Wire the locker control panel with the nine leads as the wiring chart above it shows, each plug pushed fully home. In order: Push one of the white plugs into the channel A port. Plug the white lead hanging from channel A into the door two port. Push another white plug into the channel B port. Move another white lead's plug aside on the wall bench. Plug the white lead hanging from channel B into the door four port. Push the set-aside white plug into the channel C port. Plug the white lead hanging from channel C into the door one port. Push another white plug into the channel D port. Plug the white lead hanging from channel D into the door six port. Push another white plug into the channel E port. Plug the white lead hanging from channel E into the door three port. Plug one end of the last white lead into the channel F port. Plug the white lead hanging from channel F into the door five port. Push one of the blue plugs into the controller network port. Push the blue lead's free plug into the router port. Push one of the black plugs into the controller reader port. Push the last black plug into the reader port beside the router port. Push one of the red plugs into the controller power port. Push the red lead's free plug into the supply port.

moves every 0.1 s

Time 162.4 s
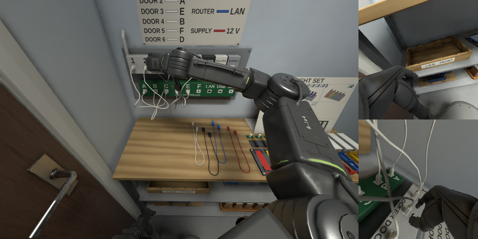C540 R477541385502522597400500502013t513521604i513557605m506536557r491535550l482534546e569543324 L472668274539592491527480406081t513510603i518411604m503410605r489410602l476412586e459627180 E476540

R553488482484500500500m500501503r500500503e544488478
R562492484481500500500m500500502r500500502l500500501
R566494485480500500500m500500502
R567495486480500500500m500500502r500500502
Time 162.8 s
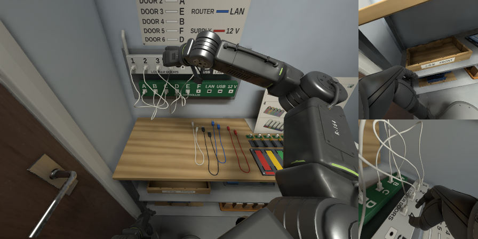C540 R495538379502539592400500502013t513522605i513557605m505536561r491534554l482533548e584541316 L472668274539592491527480406081t513510603i518411604m503410605r489410602l476412586e459627180 E476540

R567495486480500500500m500500502l500500501
R567495486480500500500l500500501
R567497486479500500500r500499501l500500501
R565502488480500501500l501500501
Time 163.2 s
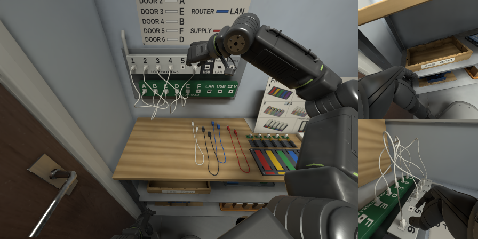C540 R517538375502558581400500502012t513522605i513557605m505536562r491534555l482533549e596543307 L472668274539592491527480406081t513510603i518411604m503410605r489410602l476412586e458627180 E476540

R554519492483500501500
R540538496488500500500l501500501
R524554501
R512563504
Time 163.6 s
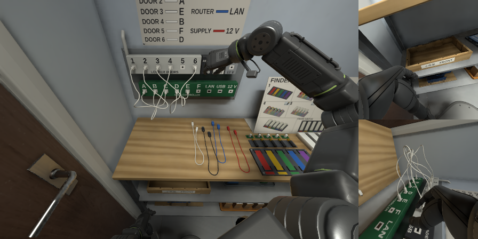C540 R531548373501570571400500502012t513522605i513557605m505536562r492533556l482533550e603548300 L472668274539592491527480406081t513510603i518411604m503410605r489410602l476412586e458627181 E476540

R505566505
R503568505
R503568506500499500500
R502567506
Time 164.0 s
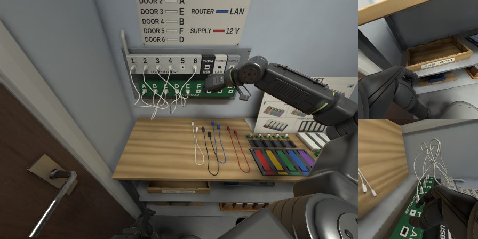C540 R533570376502570571400500502012t513522605i513557605m505536562r492533556l482533550e607554296 L472668274539592491527480406081t513510603i518411604m503410605r489410602l476412586e458627181 E476540

R502567506
R501567505
R502568505
R501568505
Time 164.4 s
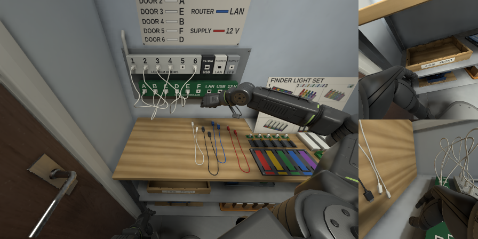C540 R534592378501570571400500501012t513522605i513557605m505536562r492533556l482533550e607557295 L472668274539592491527480406081t513510603i518411604m503410605r489410602l476412586e458627181 E476540

R499567506e493507511
R494564507500499500500e487508518
R479552507e481506524
R464538507e474511529
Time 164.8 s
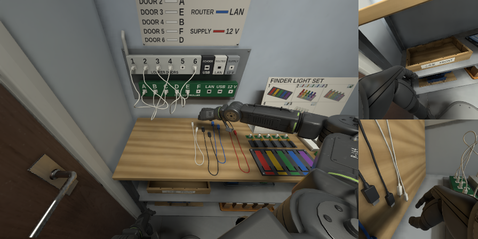C540 R532613381500571571400500501012t513522605i513557605m505536562r492533556l482533550e604560300 L472668274539592491527480406081t513510603i518411604m503410605r489410602l476412586e458627181 E476540

R459522506e473509529
R464511504
R475504502
R486500500
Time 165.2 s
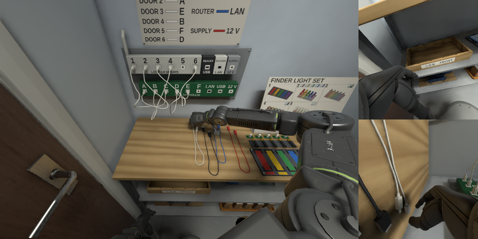C540 R521619383500571571400500500012t513522605i513557605m505536562r492533556l482533550e597562308 L472668274539592491527480406081t513510603i518411604m503410605r489410602l476412586e459627180 E476540

R493499500
hold
hold
hold
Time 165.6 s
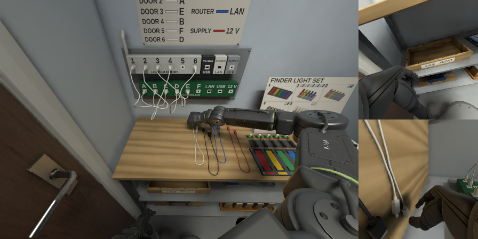C540 R519619383500571571400500500012t513522605i513557605m505536562r492533556l482533550e596563309 L472668274539592491527480406081t513510603i518411604m503410605r489410602l476412586e459627180 E476540

hold
R499506500
R498513501500501500500
R498517501
R499516500
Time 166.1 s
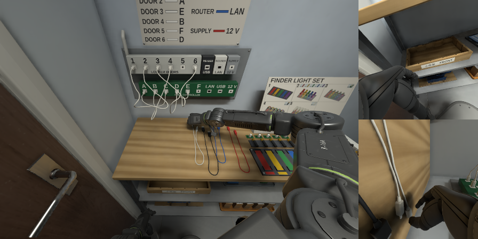C540 R519623384501571571400500501012t513522605i513557605m505536562r492533556l482533550e595564309 L472668274539592491527480406081t513510603i518411604m503410605r489410602l476412586e458627180 E476540

hold
R500504499
hold
hold
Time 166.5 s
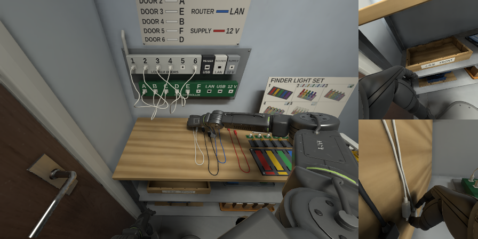C540 R519625384501571571400500501012t513522605i513557605m505536562r492533556l482533550e594565310 L472668274539592491527480406081t513510603i518411604m503410605r489410602l476412586e458627180 E476540

hold
R499499499t500506500i500495500
hold
Ri500495500
Rt500505500i501495500
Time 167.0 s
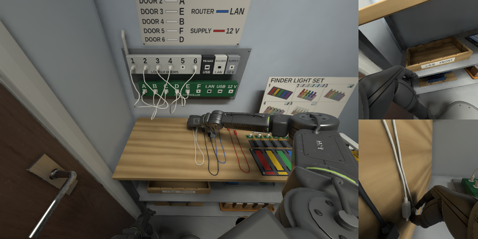C540 R518625384501571571400500501005t513527605i513552605m505536562r492533556l482533550e594566310 L472668274539592491527480406081t513510603i518411604m503410605r489410602l476412586e458627180 E476540

Rt500505500i501495500
Rt500505500i501495500
Rt500503499i500496499
Rt501508497i501492497m500500498r500501498l500500499
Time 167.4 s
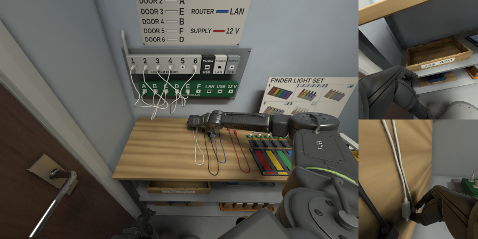C540 R518625384501571571400500501002t513529605i513550606m505536563r492533556l482533550e594566310 L472668274539592491527480406081t513510603i518411604m503410605r489410602l476412586e458627180 E476540

Rt501511496i502489496m500500497r500500497l500500498
Rt501511496
Rt501512496i502489496m500500497r500500498l501500498
Rm500500497r500500498l501500498
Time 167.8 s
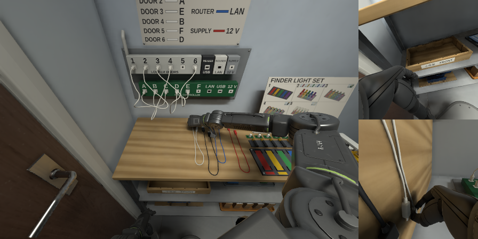C540 R518625384501571571400500501001t513530604i514549606m505536559r492533553l482533548e594566310 L472668274539592491527480406081t513510603i518411604m503410605r489410602l476412586e458627180 E476540

Rr500500498
hold
Rm500500497r500500498l500500498
hold
R500497498
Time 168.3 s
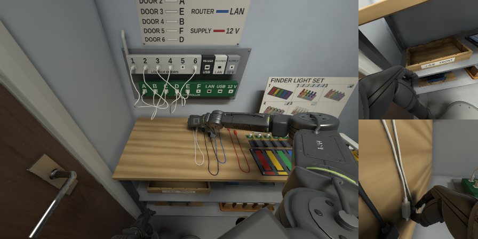C540 R518625384501571571400500501001t513530604i514549606m505537555r492533550l482533545e594566310 L472668274539592491527480406081t513510603i518411604m503410605r489410602l476412586e458627180 E476540

R500485496m500500498r500501498l500501498
R501471493
R506455488
R510445484t502511496i501489496m500501499r500501499l500501499
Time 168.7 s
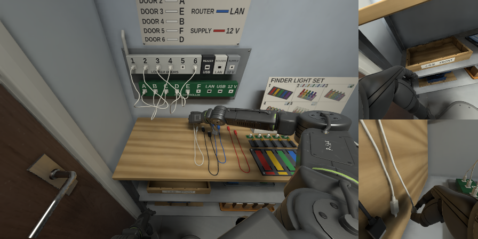C540 R520616382501571571400500501001t513530604i514549606m505537553r492534548l482534543e597563308 L472668274539592491527480406081t513510603i518411604m503410605r489410602l476412586e459627180 E476540

R512439483500501500500
R511436485
R507433489
R504432494r499501499
